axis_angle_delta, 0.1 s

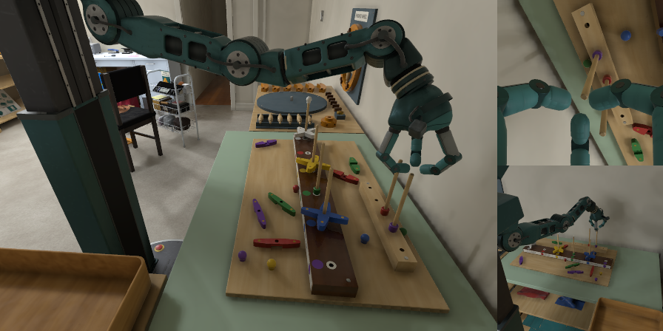R 742 -222 200, 19 -7 -98, -58 80 -17, 20, tips 0 -18 136, 16 9 136, -16 9 137. Base. Camera 476 -694 476, -10 85 -51, 99 11 -1

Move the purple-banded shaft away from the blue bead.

position: 0.0 0.0 -1.4; rotation: -0.03 -0.67 -0.74 0.7; gripper: 2.0; thumb: 0.0 0.0 -0.1; index: 0.0 0.0 0.0; middle: 0.0 0.0 0.0
base: 0.0 0.0 0.0
